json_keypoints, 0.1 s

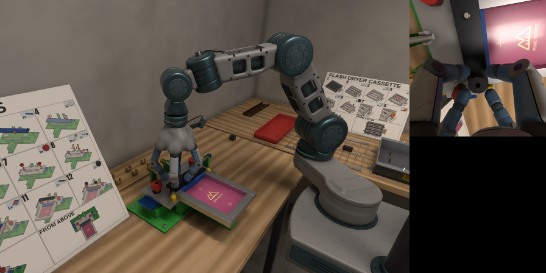R 474 225 127, -1 0 -100, -58 81 0, 41, tips 0 -30 158, 30 0 158, 0 31 158, -30 0 157. Base. Camera 78 683 551, 50 -75 -44, -82 -57 5
{"arm": {"points": [474.5, 224.6, 246.6, 491.5, 199.8, 126.5, 455.8, 249.4, 126.7], "thumb": [0.0, -29.6, 157.6], "index": [30.4, 0.0, 157.9], "middle": [0.0, 30.5, 157.8], "ring": [-29.8, 0.0, 157.4]}, "base": [0.0, 0.0, 0.000]}

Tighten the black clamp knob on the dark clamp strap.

{"arm": {"points": [473.8, 225.2, 246.7, 500.6, 212.0, 126.5, 445.4, 237.5, 126.8], "thumb": [0.0, -29.4, 157.6], "index": [29.8, 0.0, 157.4], "middle": [0.0, 30.0, 157.4], "ring": [-29.5, 0.0, 157.3]}}
